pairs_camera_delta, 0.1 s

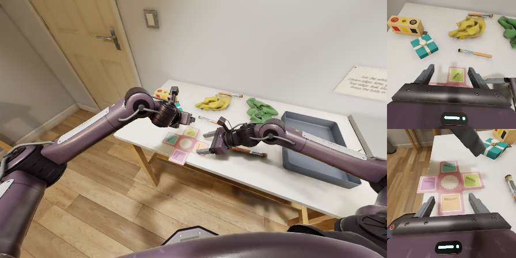R 42 64 623, -74 20 65, 35 -70 62, 84. L -44 -53 625, 24 -4 97, 94 25 -22, 84. Base. Head -9 48. Camera 545, 0 -67 -75

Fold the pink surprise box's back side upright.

R: position x=+0 y=+0 z=+0 rotation rx=+0.0 ry=-0.1 rz=+0.0 | L: position x=+33 y=+2 z=+35 rotation rx=+0.3 ry=+0.8 rz=+0.9 | base forward=+0 left=+0 turn_left=+0.0 | head pan=+0.1 tilt=-0.1
